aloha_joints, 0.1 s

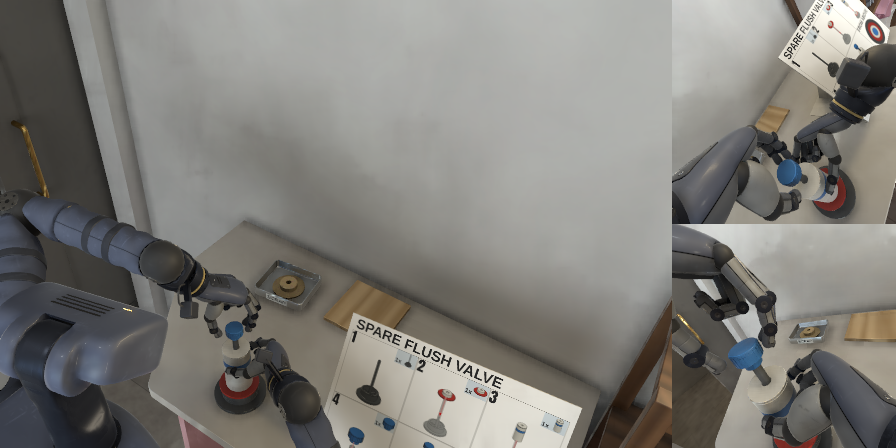R joints 27 23 -43 127 -139 59 -109, 414 85 113, -20 83 -52, 97 24 1, 31, tips 21 15 124, 14 78 125, 6 45 63, -10 43 56, -22 41 51. L joints 115 51 -95 134 81 -67 57, 410 94 209, 0 0 -100, -85 53 0, 42, tips 15 -19 124, 24 -76 125, 6 -75 125, -10 -40 64, -21 -39 59. Torso joints 667. Base. Camera -128 -455 1078, 67 41 -63, 55 -84 4
[2.009, 0.882, -1.661, 2.344, 1.418, -1.169, 0.997, 0.44, 0.015, -0.019, 0.124, 0.024, -0.076, 0.125, 0.006, -0.075, 0.125, -0.010, -0.040, 0.064, -0.021, -0.039, 0.059, 0.471, 0.395, -0.756, 2.210, -2.421, 1.028, -1.906, 0.33, 0.021, 0.015, 0.124, 0.014, 0.078, 0.125, 0.006, 0.045, 0.063, -0.010, 0.043, 0.056, -0.022, 0.041, 0.051, 0.667, 0.000, 0.000, 0.000]

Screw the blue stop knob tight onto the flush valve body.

[2.047, 0.783, -1.675, 2.369, 1.341, -1.346, 1.394, 0.35, 0.015, -0.024, 0.124, 0.024, -0.071, 0.125, 0.006, -0.071, 0.125, -0.010, -0.040, 0.066, -0.021, -0.039, 0.059, 0.470, 0.394, -0.760, 2.205, -2.423, 1.035, -1.904, 0.17, 0.020, 0.049, 0.115, 0.019, 0.044, 0.115, 0.007, 0.045, 0.063, -0.010, 0.043, 0.056, -0.022, 0.041, 0.051, 0.666, 0.000, 0.000, 0.000]
